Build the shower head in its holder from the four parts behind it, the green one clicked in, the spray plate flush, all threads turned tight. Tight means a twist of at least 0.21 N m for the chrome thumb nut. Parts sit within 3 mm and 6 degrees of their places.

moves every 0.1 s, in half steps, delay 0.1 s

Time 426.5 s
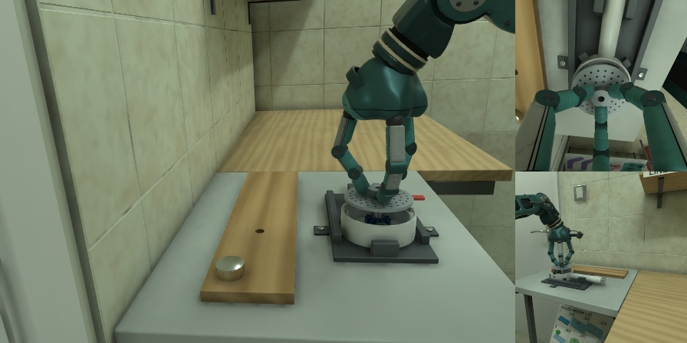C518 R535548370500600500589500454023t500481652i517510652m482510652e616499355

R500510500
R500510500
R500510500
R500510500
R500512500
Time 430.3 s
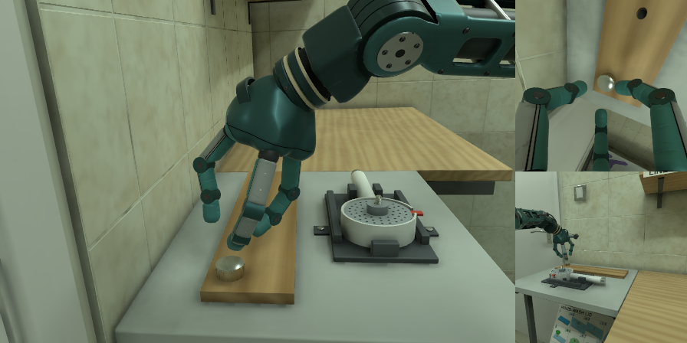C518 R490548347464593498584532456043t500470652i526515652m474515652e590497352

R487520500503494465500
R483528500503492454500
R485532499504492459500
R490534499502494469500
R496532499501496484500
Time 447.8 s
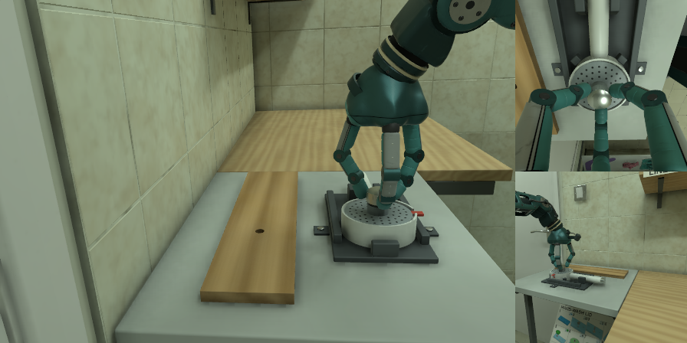C518 R536549370500600499567499426027t500477652i518510652m481511652e612487355

R498500499502624501500t500510496m512493494
R498498499500622500500
R499498502498624499500
R499498502499608497500t500506497i492496496m508496496
R500498500501564498500t500501499i498499499m502499499
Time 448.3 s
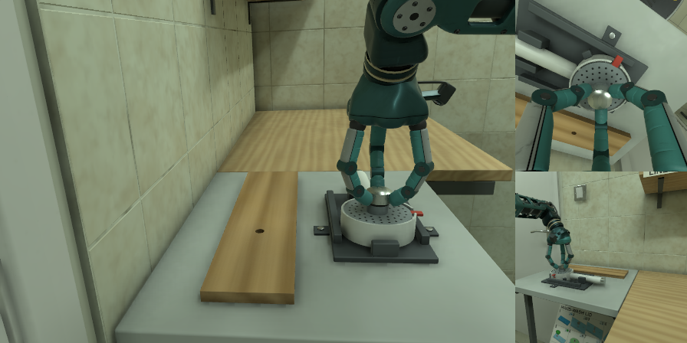C518 R535549370499600500464499407026t500477652i517510652m481511652e594485355

R502496501501508498500t500499500i501500500m499500500
R502498501498444499500t500499500m499501500
R502498501498398499500t500498500i501501500m498501500
R503498499500380500500t500497500i502501500m498501500
R502500501500376500500
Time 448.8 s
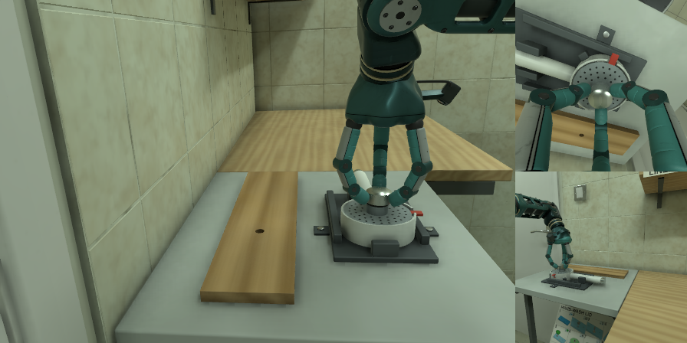C518 R535549370500600499484499401031t500475652i519511652m479512652e598486355

R500500500499376502500t500499500
R500500500499380502500i502501500m499501500
R500500500499392502500i502501500
R500500500499402504500i502501500
R499500502501428504500t500504500i496498500m503498500
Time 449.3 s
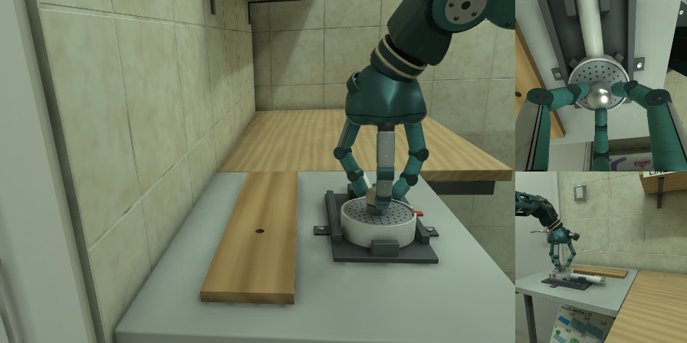C518 R535549370501600500584499445036t500473652i522513652m477513652e616487355

R499502502501464503500i496498500
R500502500500510500500t500504500
R500502500500554500500t500501500i499500500m499500500
R500502500500582500500t500504498i495497498m505497498
R500500500500600500500t500508496i490494495m510494495
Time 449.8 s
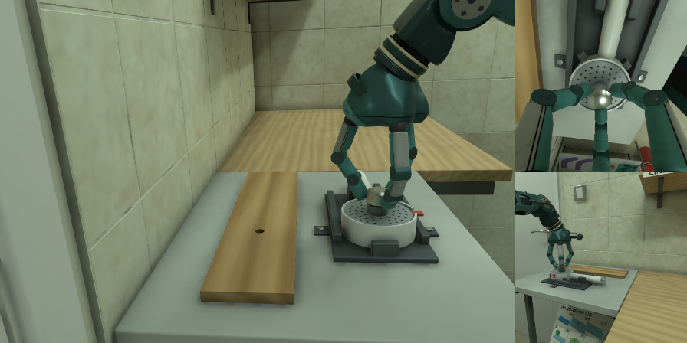C518 R535549370500600500583500445030t500476653i519511652m479512652e615487355

R500500500500614500500t500511496i487493494m513492494
R498500499500622500500t500510496
R498498499500624500500i490494495
R500498500501624498500
R500498500501622498500
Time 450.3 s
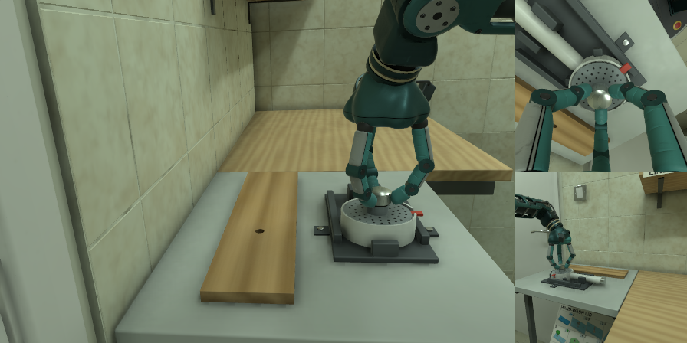C518 R535549370499600499505500400027t500477652i517510651m481511651e603486355

R499498502501584498500
R501498503501536498500
hold
R502500501
Rt500508497i491495496m510494496
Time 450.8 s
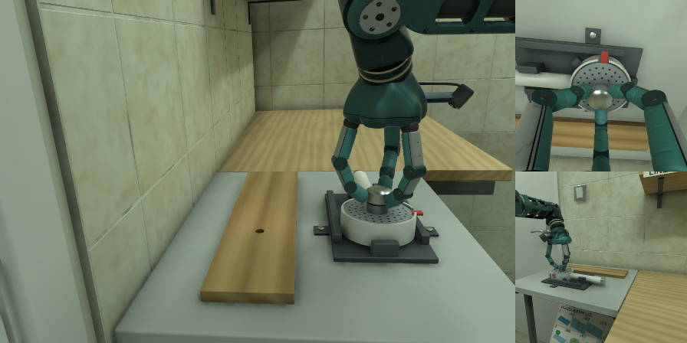C518 R535549370500600501448501415027t500478652i517510651m481511651e592484355

R502500501t500503499i496498499m504497499
R502498501498496499500t500499500i501500500m499500500
R502498501497460501500t500499500
R502500501497412501500t500498500i501501500m499501500
R502500501500384500500i501501500m499501500
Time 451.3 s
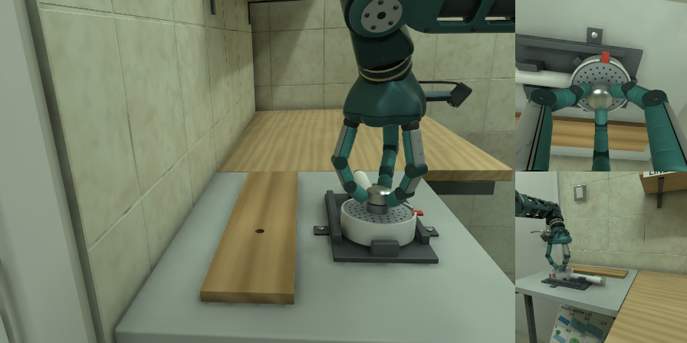C518 R535549370500600500457500410030t500476652i519511652m479512652e594485355

R502498501502376501500
R500500500499376502500m499501499
R500500500499376502500
R498500499499386502500i501501500
R498498499501398503500t500499500i502501500m500500501
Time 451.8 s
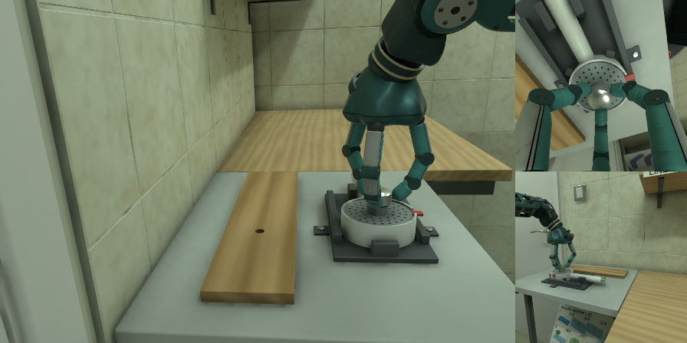C518 R536549370501600500568499426033t500475652i520512652m478513651e614487355

R498498499501416504500t500503500i498499500
R499500502499450502500t500504500i497498500m502499501
R501504503500490500500t500504500m503498500
R500504500500536500500t500499500m504498500
R501502498500572500500t500501500m501499500
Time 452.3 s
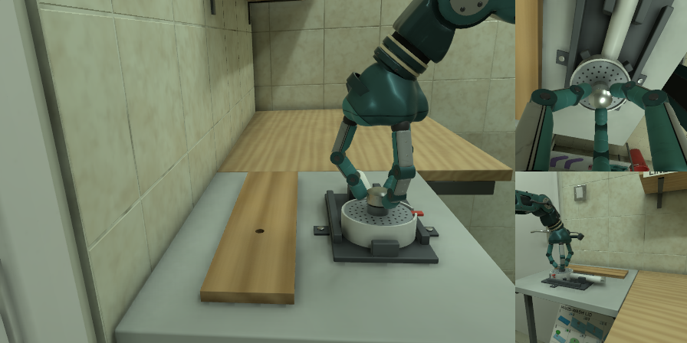C518 R535549370500600500594500465030t500477653i519511652m479512652e617486354

R500500500500594500500t500507497i494496497m505497497
R500500500500610500500t500511496i489493495m510494495
R498500499500620500500t500512495i488492494m512493494
R498500499500622500500
R498498499500622500500
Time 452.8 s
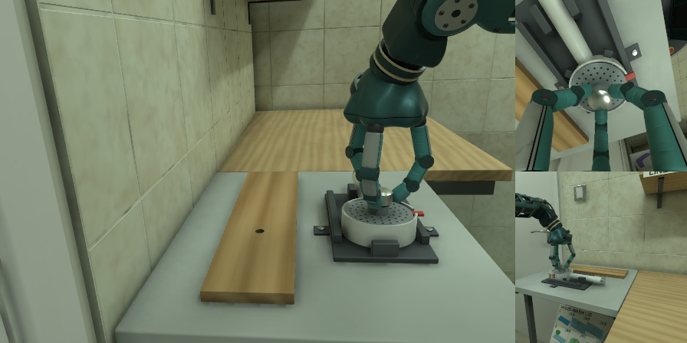C518 R536549370500600499535499406026t500478652i517510652m481511652e608487355

R500498500501624498500
R499498502501602498500t500506498i494496497m506496497
R499496502501556498500t500501500i499500500m501500500
R500496500500494500500t500499500i501500500m499500500
R500498500498432499500t500498500i501501500m499501500
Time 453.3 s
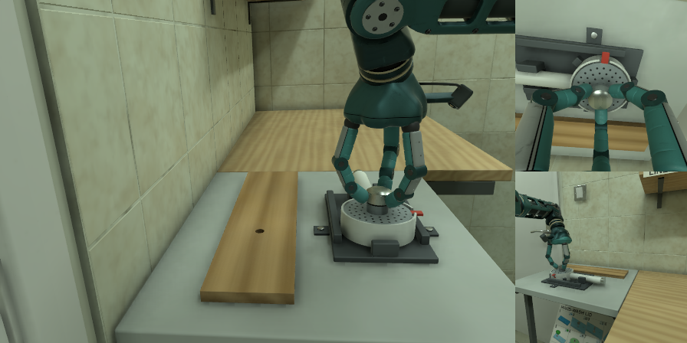C518 R535549370500600500449500414028t500477653i518510652m480511652e593485355

R502500501498392499500i501501500m498501500
R503500499500378500500t500498500i502501500m498501500
R503500499499376502500
R500500500499376502500i503502500
R499500502501384503500t500499500
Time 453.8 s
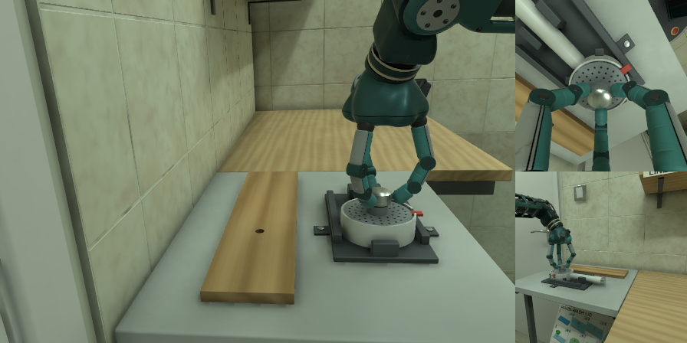C518 R535549370501600499543499410034t500474653i521512652m478513652e610487355

R500500500501396503500
R502500501499406502500t500501500i499500500
R499500502499436502500t500505500i496498500m503498500
R499502502t500505500
R500502500500518500500t500502500i496498500m503498500
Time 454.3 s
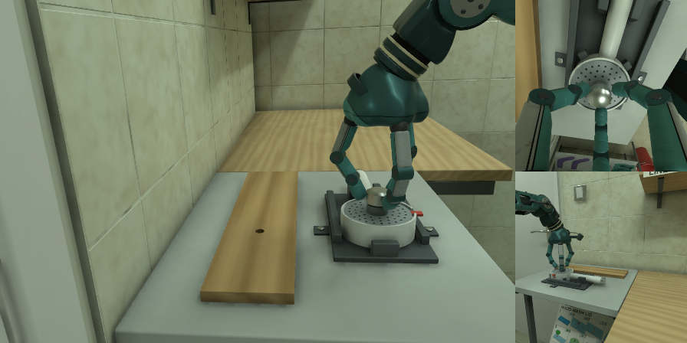C518 R535549370500600500594500466032t500476653i521512652m479512652e617486354

R503502499500560500500t500501500i499500500m501500500
R503502499500586500500t500506498i495497498m505497498
R500500500500604500500t500511496i490494495m510494496
R500500500501618498500t500513495i488493494m512493494
R500500500501624498500
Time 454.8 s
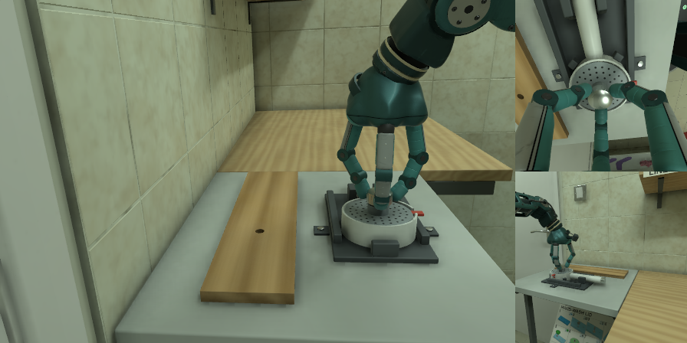C518 R535549370500600499553500415027t500478653i518510652m481511652e609487355

R500500500500624500500t500511495
R500500500500624500500
R500498500501614498500t500508496i491495496m508495496
R499496502501574498500t500503499i497498499m503498499
R499496502500520500500t500499500i501500500m499500500
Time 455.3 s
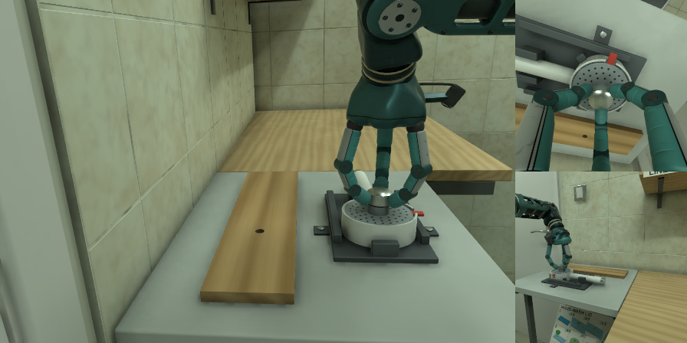C518 R535549370500600500452500412027t500478652i518510652m481511652e592485355

R500498500498454499500t500499500i501501500m499501500
R503498499498404499500t500498500i501501500m498501500
R503498499500382500500t500498500i502501500m498501500
R502500501502378501500t500497500i503501500m497501500
R500500500500376500500
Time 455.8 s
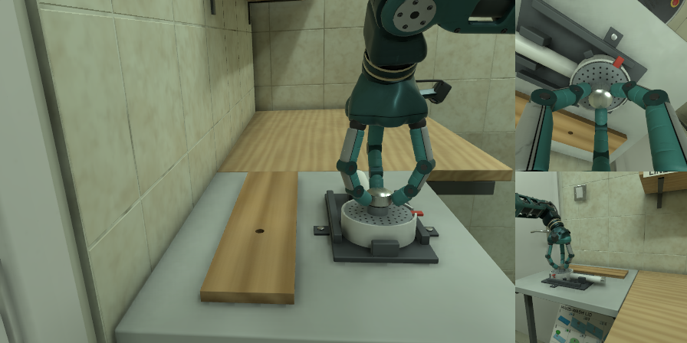C518 R535549370500600499512499401033t500475653i521512652m478513652e605486355

R500500500499378502500t500498500i502501500m499500500
R499500502499388504500
R500500500499402504500i501501500
R500498500501422503500t500506499i496498500m503498500
R499500502501456503500
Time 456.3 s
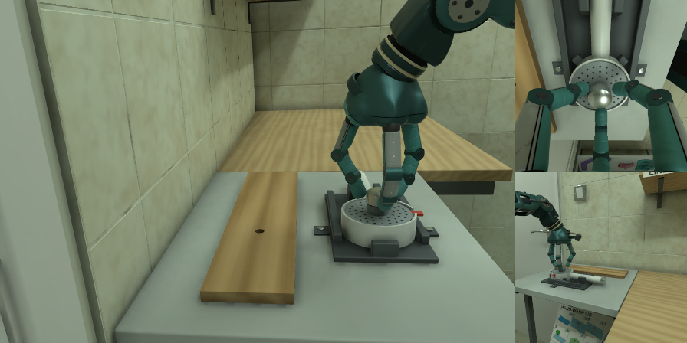C518 R535549370501600499590499456037t500473653i523513652m477513652e617486354

R499502502500500500500t500505500m503498500
R502504501500546500500t500499500i497498500m503498500
R502502501500578500500t500503499i496498499m503498499
R500500500500598500500t500508497i492495496m508495497
R500500500500612500500t500513495i488493494m512493494
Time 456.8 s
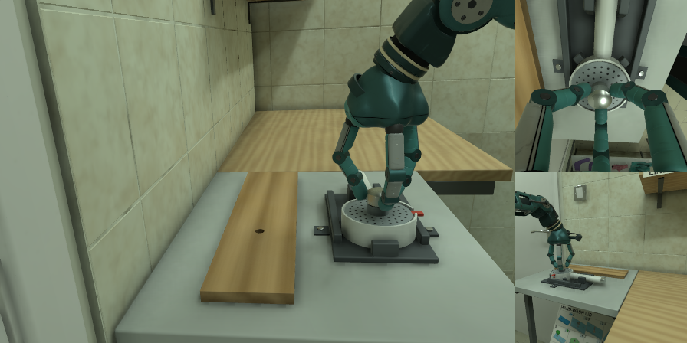C518 R535549370500600500581500441029t500476653i518511652m480511652e615487355

R498500499500620500500
R498500499500624500500t500511495
R498500499501624498500
R500498500501622498500
R499498502501592498500
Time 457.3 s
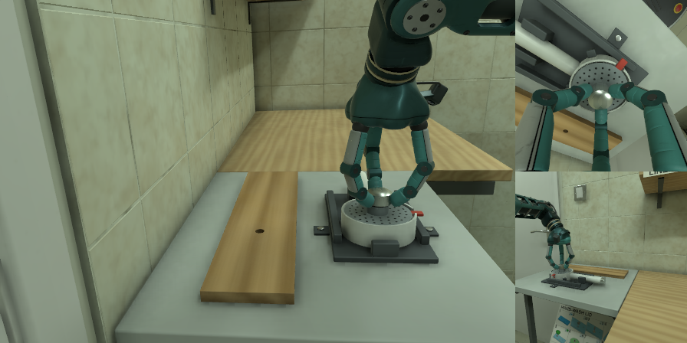C518 R535550370499600500487500401026t500478652i517510652m481511652e599486355

R499498502501544498500
hold
hold
R502498501t500507497i493495496m508495496
R502496501500492500500t500502499i498499499m502498499
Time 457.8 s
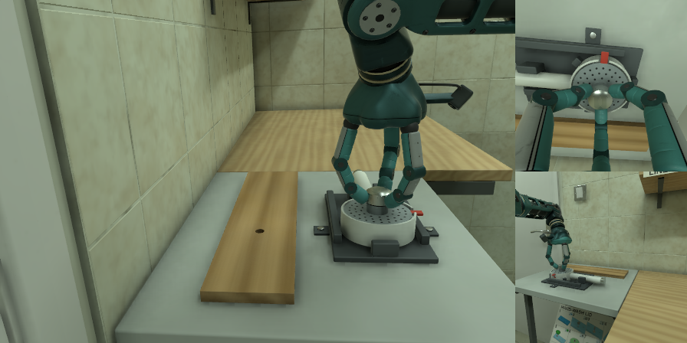C518 R535549370500600500448500415026t500478652i518510652m481511652e592484355

R502498501500452500500t500499500i501500500m499500500
R500500500498406499500t500499500i501501500m499501500
R503498499500382500500t500498500i501501500m499501500
R502498501499376502500t500497500i502501500m498501500
R502500501499376502500
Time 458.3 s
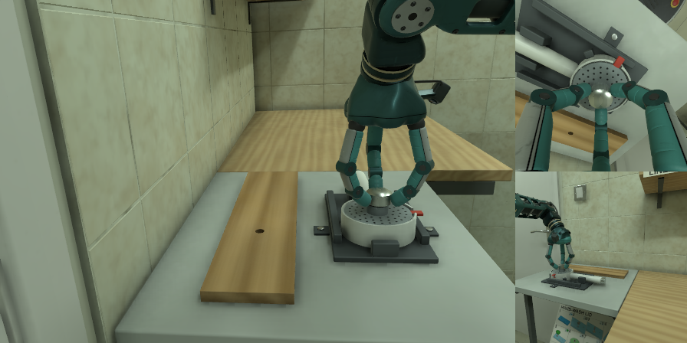C518 R535549370501600500512500401031t500475652i520511652m479512652e605486355

R500500500499378502500t500499500
R498500499499390502500i502501500
R498500499499402502500t500499500i502501500
R499500502501422503500t500504500i496498500m503498500
R499500502501456503500i496498500
